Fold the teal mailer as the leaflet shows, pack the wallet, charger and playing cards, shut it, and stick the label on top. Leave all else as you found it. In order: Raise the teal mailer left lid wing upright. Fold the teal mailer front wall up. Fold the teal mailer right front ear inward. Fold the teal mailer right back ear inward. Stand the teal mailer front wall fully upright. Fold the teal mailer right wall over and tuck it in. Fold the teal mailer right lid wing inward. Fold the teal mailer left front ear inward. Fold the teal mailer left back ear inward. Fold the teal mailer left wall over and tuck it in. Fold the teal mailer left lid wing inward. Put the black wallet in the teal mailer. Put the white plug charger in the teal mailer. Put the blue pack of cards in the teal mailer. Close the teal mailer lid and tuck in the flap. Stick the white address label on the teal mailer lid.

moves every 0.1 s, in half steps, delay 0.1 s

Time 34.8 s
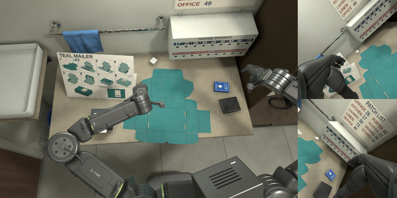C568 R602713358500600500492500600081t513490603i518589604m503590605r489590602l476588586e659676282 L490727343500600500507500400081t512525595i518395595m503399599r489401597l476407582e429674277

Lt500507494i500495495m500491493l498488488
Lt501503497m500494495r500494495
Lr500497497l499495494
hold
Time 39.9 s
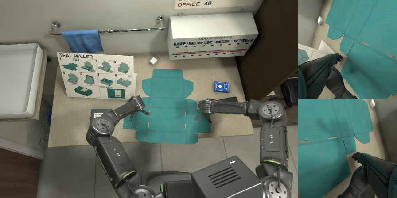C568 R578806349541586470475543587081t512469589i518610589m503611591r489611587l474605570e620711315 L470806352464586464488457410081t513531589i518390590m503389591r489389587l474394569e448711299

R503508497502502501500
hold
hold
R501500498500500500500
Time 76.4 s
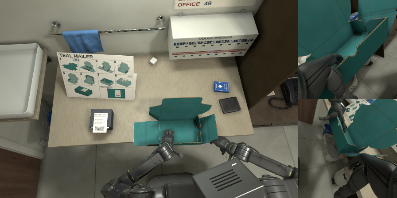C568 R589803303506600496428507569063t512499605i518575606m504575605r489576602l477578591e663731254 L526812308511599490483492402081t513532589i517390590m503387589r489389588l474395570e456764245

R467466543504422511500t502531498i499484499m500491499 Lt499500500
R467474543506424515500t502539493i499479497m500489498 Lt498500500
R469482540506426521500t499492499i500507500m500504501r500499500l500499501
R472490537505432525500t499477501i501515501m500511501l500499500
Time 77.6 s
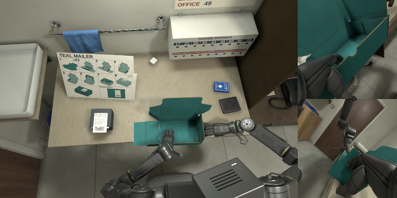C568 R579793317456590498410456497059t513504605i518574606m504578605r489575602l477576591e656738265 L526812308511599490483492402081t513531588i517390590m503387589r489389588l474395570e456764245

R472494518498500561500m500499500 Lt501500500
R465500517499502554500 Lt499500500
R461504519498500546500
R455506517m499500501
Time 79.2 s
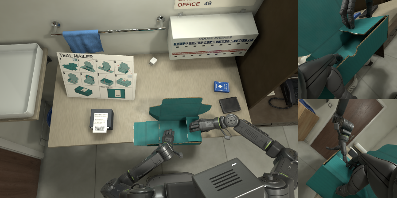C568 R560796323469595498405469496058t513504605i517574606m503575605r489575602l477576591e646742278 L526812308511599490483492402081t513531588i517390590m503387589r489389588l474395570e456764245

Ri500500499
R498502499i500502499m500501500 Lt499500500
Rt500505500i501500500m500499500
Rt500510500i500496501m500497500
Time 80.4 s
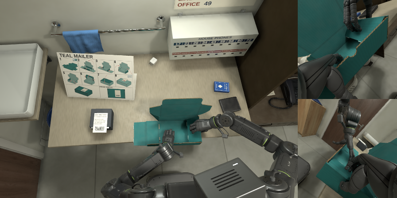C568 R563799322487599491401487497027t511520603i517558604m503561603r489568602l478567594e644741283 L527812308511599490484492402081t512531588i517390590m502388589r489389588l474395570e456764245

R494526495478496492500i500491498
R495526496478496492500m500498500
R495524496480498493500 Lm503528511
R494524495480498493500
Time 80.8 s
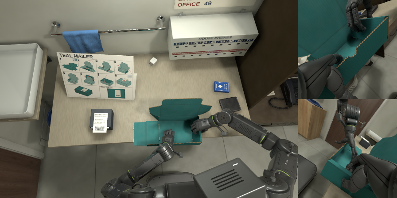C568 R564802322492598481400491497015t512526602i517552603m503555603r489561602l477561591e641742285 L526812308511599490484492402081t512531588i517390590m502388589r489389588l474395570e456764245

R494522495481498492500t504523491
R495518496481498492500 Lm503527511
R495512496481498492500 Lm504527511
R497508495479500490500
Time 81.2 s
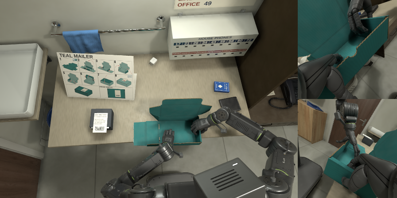C568 R565804322496596471400495497012t513529601i517551603m503555603r489561602l477561591e638742288 L526812308511599490484492402081t513531588i517390590m503388589r489389588l474395570e456764245

R498506496479500490500
R500502494481500492500t504525489i500488497m500493499r500494500l500495500
R498498493i500487496r500492500l500493500
R497496495
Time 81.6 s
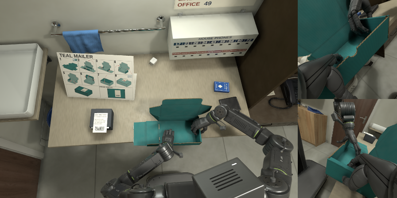C568 R565804321501592461400500497007t513532601i517551603m503553603r489556602l476557592e635742290 L526812308511599490484492402081t513531588i517390590m504388589r489389588l474395570e456764244

R495494493t504524488i500487495m501494498r500496500l500496500
R493492496t504524489i500488496m501495499r500496500l500497500
R494490498 Lm503526511
R494490498t504525488i499486495m500494498l500497500
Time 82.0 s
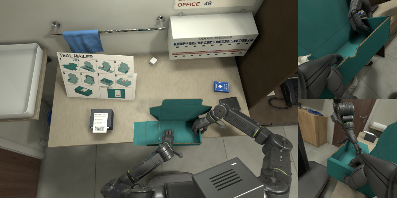C568 R566803321502592460400501497004t512533602i517550604m504550604r489551603l476552591e635742290 L526812308511599490484492402081t512531588i517390590m504388589r489389588l474395570e456764244

Rt505527486i499485494m500493497r500498499
Ri500484493m500492497r501494498l501497500 Lm502525511
hold
Rt506528484r500496498
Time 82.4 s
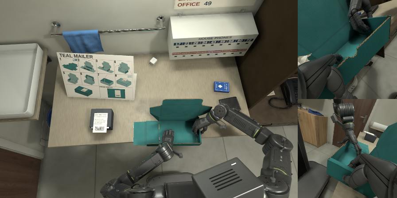C568 R566803320502591460400501497004t512533603i518549604m504549604r490549602l477550592e636742290 L526812308511599490484492402081t512531588i517390590m504388589r489389588l474395570e456764244

Rr500497499
hold
Lm501524512
R496504502
R497514500
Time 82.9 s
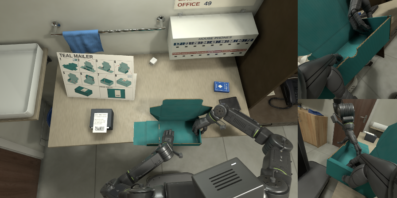C568 R565803321502591460400501497004t513533603i519549604m504549604r489549602l477549592e636742290 L526812308511599490484492402081t512531588i517390590m504388590r489389588l474395570e456764244

R497526500 L501522490
R497536500
R496546499 Lt501501501
R497552497t502528484i497487495r500496498
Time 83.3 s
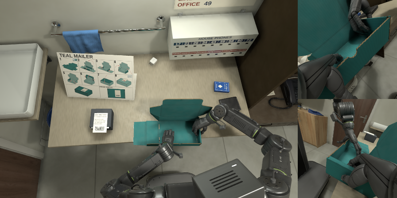C568 R565806321501592460400500497003t516532603i519548603m504548603r490548602l477549592e634743290 L526812308511599490484492402081t513532590i517390590m503388590r489389588l474395570e456764245

R497546497 Lt499500500
Lt499501499m502525511
Lt501501499
Lt500500499m502526511
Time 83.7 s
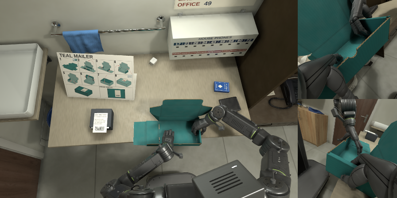C568 R565808321502592462400500496004t517531603i516547604m504547603r489547601l476549592e633744290 L526812307511599490484492402081t513532590i517390590m503387590r489389588l474395570e456764245

Lt501500499
Lt502500499
Rt500528485i501489495m500496498 Lt497499499m502527511
R500528497t499524488i501491496m500497499r501499500
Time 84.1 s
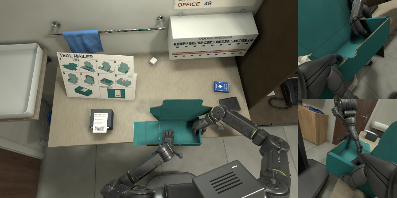C568 R565808321502593463400500496004t517531603i517547604m504547603r489547601l476549592e633744290 L526812307511599490484492402081t514532589i517390590m503387590r489389588l474395570e456764245

R500530497t499522490i500493497m500498499 Lm502527510
R500530497t498520492i499494498m500498500
Rt498519492m500499500r500499500 Lt501500500m502528510
Rt497518493i500495498 Lt502500500
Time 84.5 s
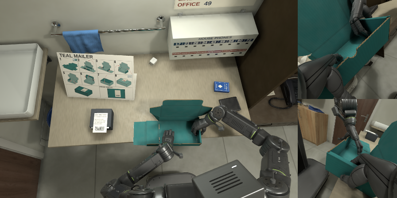C568 R565809321502593463400500496005t518531603i517547604m504548603r490547601l476549592e633744290 L526812307511599490484492402081t511531588i517390590m503387590r489389588l474395570e456764245

Rt497517493
Rt497517494 Lt502500500
Ri500496499
Rt497516494 Lt502501500
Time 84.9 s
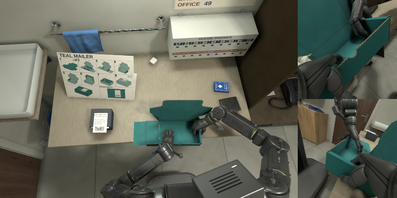C568 R565809321502593464400500496005t517530604i518547604m504548603r490547602l476549592e633744290 L526812308511599490484492402081t513531588i517390590m503388590r489389588l474395570e456764245

Lm502528510
Rt498514495i499497499m500499500
Rt499506498i500499499l501500500 Lt499500500
Rt500499500i500501500m500501500r500501500l500501500 Lt498500500
Rt500499500
Rt500499500i500502500m500503500r500503500l500503500
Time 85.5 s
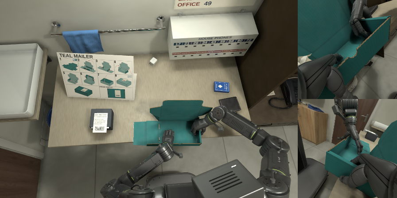C568 R565809321501594465400500496009t518527604i518548604m504549604r490547601l475549591e633744289 L526812308511599490484492402081t513532589i517390590m504388590r489389588l474395570e456764245

Rt500499500i500503500m500503500r500504500l501503500 Lt499500500
Rt499496499i500505500m500505500r500506500l501505500
Rt497489500i500512501m500511501r500515501l501513500
Rt496484500i500517502m500515502r500520500l501515501
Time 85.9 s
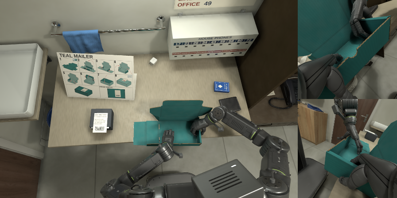C568 R565809321501594465400500497026t516520604i518558604m504558604r490557601l475559592e633744289 L526812308511599490484492402081t512531589i517390590m504388590r489389588l474395570e456764245

Rt496488500i500512501m500512501r500518500l501511500
Rt498494500r500514500l502507500
Ri500502500r499508500
Rt499500500m500501500 Lt501500500
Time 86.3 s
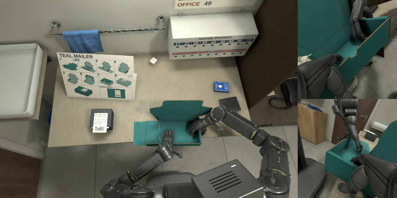C568 R565809321501594465400500497044t513511604i518567605m504567605r490574601l476569592e634744289 L526812308511599490484492402081t512531589i517390590m504388590r489389588l474395570e456764245

hold
Rr499500501
R505500494494500498500r499498501e505492504
R508470494504500498500r499497501
R508444496517500499500r500496501
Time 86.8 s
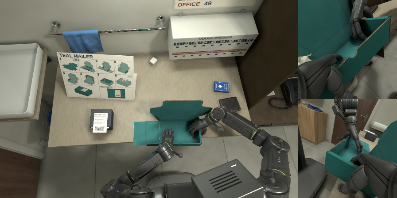C568 R565808321502594466400501497044t513511604i518567605m504567605r489572602l477569592e635743289 L526812308511599490484492402081t513532589i517390590m504390590r489389588l474395570e456764245

R506418500528500500500r501496500
R508406499535502496500
R513404497530506489500r500498500
R513426497523506488500 Lm501526510
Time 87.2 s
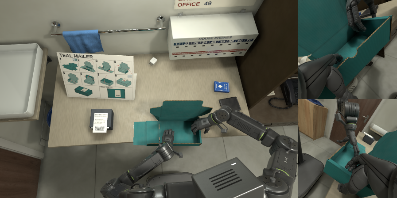C568 R567794322504598483400504499044t513511604i518567605m504567605r489568602l477569592e644737287 L526812308511599490484492402081t513532589i517390590m504390590r489389588l474395570e456764245

R510454498 Lt500500499
Lm501525510
hold
hold
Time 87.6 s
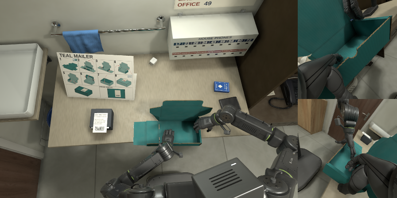C568 R568790322507599487400507500044t513511604i518567605m504567605r489568602l477569592e646734287 L526812308511599490484492402081t513531588i517390590m504390590r489389588l474395570e456764245

hold
R533486504504506493500t500495500i500505500m500505500r500504500l500505500 Lt501500500m501524510
R566470506509510486500t500490500i500510500m500511500r500510500l500507499
R596458510511514481500t500485500i500515500m500515500r500514500l500510497
R607452509512516479500t500483499i500515499m500516500r500517500l500509496
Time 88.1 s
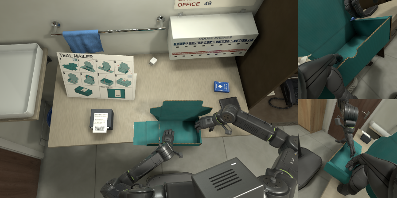C568 R575787322511599489401512504064t512502604i518578606m504578605r489578603l477577591e651730284 L526812308511599490483492402081t514531588i517390590m503390590r489389588l474395570e456764245

R612452510514518478500t500483496i500516496m500517497r500517497l500513493 Lm501523511
R611452514514518478500t500484494i500516493m500517494r501513495l500514491
R598458535511514478500t501484491i500517490m500516491r500516491l498520485
R582464561505512478500t497484489i500517488m500513491r500514490l497519483 Lt499500501
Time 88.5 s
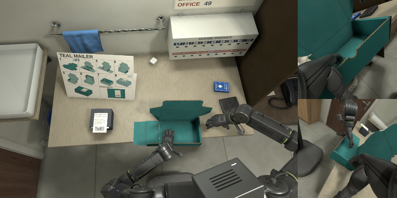C568 R590780324520598494403521513081t513483600i518596600m504597601r490595599l478589585e660720278 L526812308511599490484492402081t514531588i517390590m503389590r489389588l474395570e456764245

R566470587500510479500t500489490m500511491r500510493
R550476599494510479500r500508494l498505494e472490555 Lt498500501
R517486595485512487500m500504497e455490575 Lt499500500
R482496584474514497500l500501499e440488590
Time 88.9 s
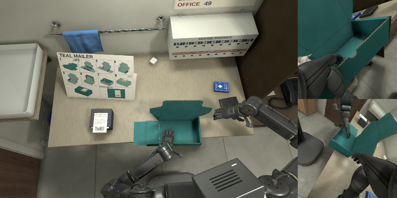C568 R601776336530595493407531519081t513469589i518610590m504610591r489610589l474605571e657719284 L526812308511599490484492402081t512531589i517390590m503389590r489389588l474395570e456764245

R452504572466518503500e427488596 Lt499500500
R440508559464520506500e424488590 Lt500499500
R451504524472516505500e451478561
R469500484e488472524 Lt501500500m501523511
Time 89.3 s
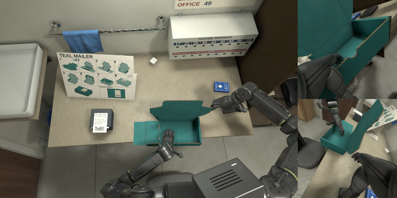C568 R595776347528592474408534521081t513469589i518610590m504611591r489611588l474605570e646717297 L526812308511599490484492402081t512531589i517390590m503389590r489389588l474395570e456764245

R487498453494504500500e522468490
R497500435500502500500
R495504431506504500500
R490506431511508496500
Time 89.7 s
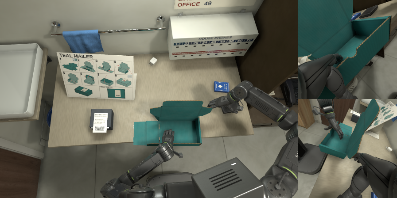C568 R593776340527591469409534523081t513469589i517610590m504611591r489611588l474605569e650713295 L526812308511599490484492402081t513531589i517390590m503389590r489389588l474395570e456764245

R478508432515514494500
R469506435521520491500
R456504440522524492500
R447502448523530491500i504500500 Lm502523511
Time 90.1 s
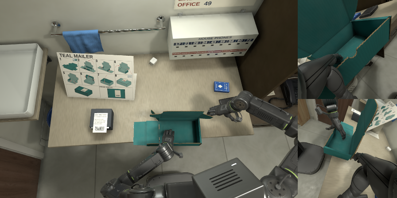C568 R589777330528593476413535535081t513469589i515609591m503611591r489611588l474605569e655712290 L526812308511599490484492402081t513531589i517390590m503389590r489389588l474395570e456764245

R439500457521534491500i504501499
R436498467516540493500i505503498
R435498474509544495500i505504497
R436500483504550498500i505505497
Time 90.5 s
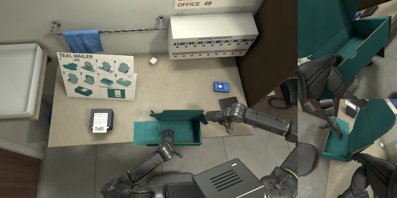C568 R581777324528594479424535555081t513469589i517608591m504611591r489611588l474605569e653714291 L526812308511599490484492402081t513531589i517390590m503389590r489389588l474395570e456764245

R438502487503552500500
R440504491500554500500i503504497e459520536
R441506495500554500500e457508542
R442506498500554500500i501502498e450494550
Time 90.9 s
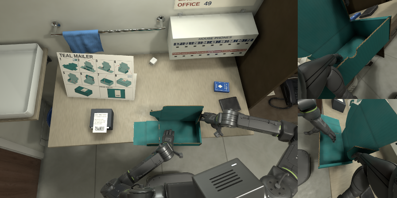C568 R573778322522594474440534572081t513469589i520610589m503610591r489611588l474605569e648717296 L526812308511599490484492402081t513531589i517390590m503389590r489389588l474395570e456764245

R443506502500554500500e448486553
R445506506500554500500i500502499e444478555
R448506512500554500500e438474555
R449504514500554500500e437470554
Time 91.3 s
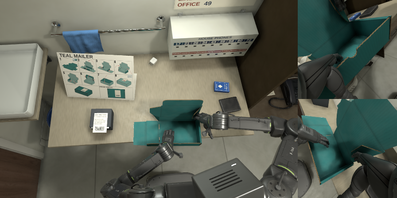C568 R564778321513594468463534586081t513469589i519611589m503610591r489611588l474605569e640715303 L526812308511599490484492402081t513531589i517390590m503389590r489389588l474395570e456764245

R451506519500554500500i499500500e432466553
R455506522500552500500m501501499e436472545
R460508532500548500500
R467508540500540500500m501502499
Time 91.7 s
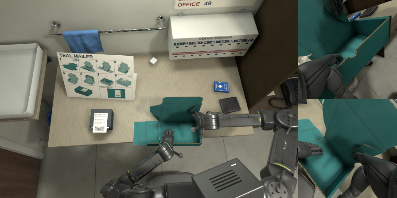C568 R556779324503594466492534594081t513469589i518611589m503610591r489611588l474605569e630710311 L526812308511599490484492402081t513531589i517390590m504389590r489389588l474395570e456764245

R477506533500528500500i500499500
R489504519500512500500i500499501
R507500495500490500500
R521496478500472500500m502503498
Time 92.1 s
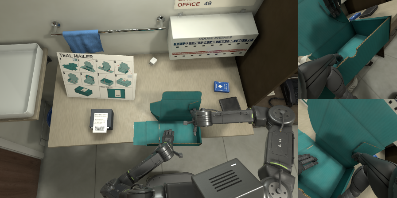C568 R553780328499594466503534594081t513469589i518609590m503609592r489611588l474605569e626711312 L526812308511599490484492402081t513531589i517390590m504388590r489389588l474395570e456764245

R533494470500460500500i500501499m502504498
R540492471500454500500
R544492479500450500500
R546494486500450500500 Lm501524511
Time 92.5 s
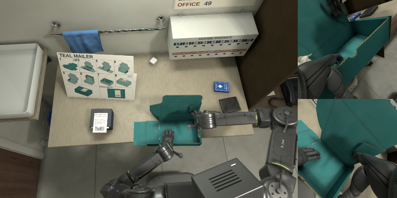C568 R558779324506594467485534593081t513469589i518610590m504611591r489611588l474605569e633709309 L526812308511599490484492402081t513531589i517390590m504389590r489389588l474395570e456764245

R545494490500448500500e549476473
R545494493500450500500e546472473 Lm501524510
R545494493500450500500
R545494493498452499500
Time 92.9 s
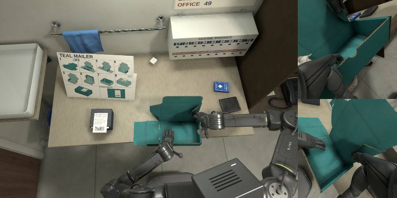C568 R566778322515594470458534584081t513469589i518610589m504612591r489611588l474605569e641705305 L526812308511599490484492402081t513531589i517390590m504389590r489389588l474395570e456764245

R552492494500452500500m499501499
R561490496500452500500
R571488499500452500500
R575488501500452500500m500499500
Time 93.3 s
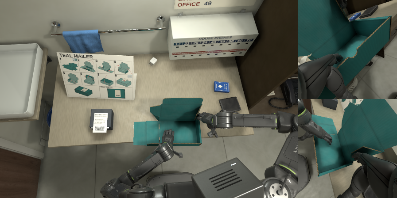C568 R573777322522594474440534573081t513469589i518610589m504612590r489611588l474605569e648702299 L526812308511599490484492402081t513531589i517390590m504389590r489389588l474395570e456764245

R578488500498452499500
R575488501500454500500m500499501
R554490501500466500500m500499501
R531494503 Lm501523511
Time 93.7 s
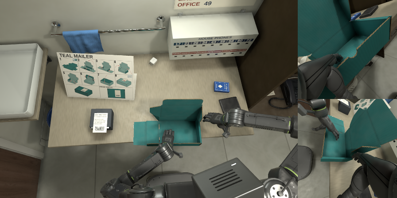C568 R586775322528594481423534554081t513469589i518610589m503611591r489611588l474605569e656699291 L526812308511599490484492402081t513531589i517390590m503389590r489389588l474395570e456764245

hold
hold
R500500500498498499500
hold
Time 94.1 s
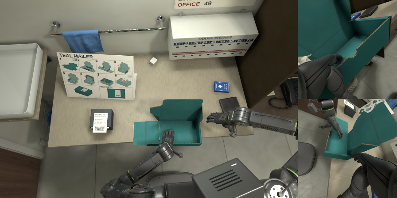C568 R588775322528594482421534551081t513469589i518610589m503611591r489611588l474605569e657699289 L526812308511599490484492402081t513531589i517390590m503389590r489389588l474395570e456764245

hold
hold
R489498470502514501500t500502503i500497503m500497503r500496503l501497503 L500482497e495496527
R478496442503530503500t500508507i500491507m500491507r500491507l502493508 L496442502482502500500
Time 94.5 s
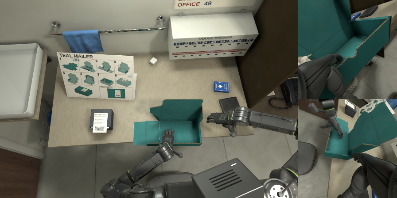C568 R588775322528594481421534552081t513469589i518610590m503610592r489610589l474605571e657699289 L526812308511599489484491402081t513531589i517390590m504389591r489389588l474395570e456764245

R467498421505542504500t500511509i500487509m500488509r500487509l502491509 L484404497476510501500
R457500420505544507500t500509507i500487509m500487509r500487509l501492508e498516499 L468380489474520499500m499509503e441448570
R435504438506530508500t500506504i500489508m500488508r500488507l501490508e477520528 L452374476476528501500m499485494e414418584
R410510461509512511500t500504502m500494503r500495503l500495504e452526557 L440384468477534502500m499480491e398394584
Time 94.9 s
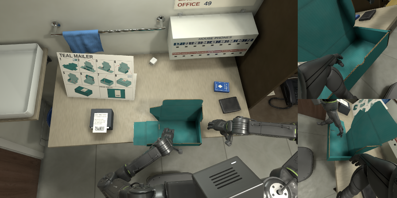C568 R580775310521595479434530569081t513481599i518594602m504593604r489593600l476592583e658701289 L522794306509597477475480405081t513531589i517390590m504401598r489389588l474395570e449758254

R389516480511498512500t500505502i500494503m500495502r500495502l500496503e433534574 L429418464486538507500m500484492e395390553
R381520492513490513500t500506503l500497502e420540577 L418452457497542510500e400398510
R382526500513484516500t500502502m500499501e418544570 L412478452505544512500m500497498
R389534511514480517500t500503500i500495502m500497501 L409492450511546512500
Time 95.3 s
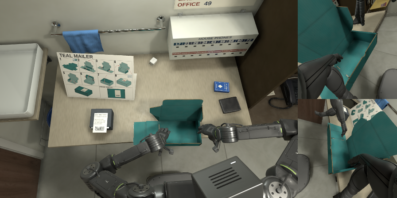C568 R565778309517597485430523568081t513486602i518589604m504590605r489590602l476589585e646707300 L511787302500596473459476412081t513531589i517390590m504390591r489389588l474395570e434743258

R406552525514474517500t500503501i501500500m500499500 L408500454515546513500
R424572541514470517500i500501500l500499501 L406510460515546513500
R446590546513472516500 L401520453512544510500
R462604542510476513500l500500501 L398528441508544506500
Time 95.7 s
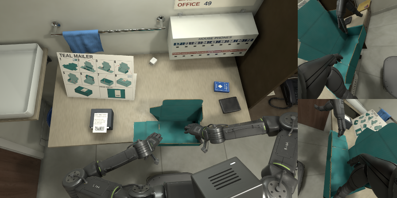C568 R551787314510599493420512558081t513489603i518588604m504589605r489590602l476588586e637714306 L497788295489598482440479423081t513531589i517390590m504389591r489389588l474395570e422729249

R480616527508484509500e467562499 L400530424503542503500
R491618514 L410534417502540501500
R502600504503496503500 L441556437499528502500
R507574498 L473578467
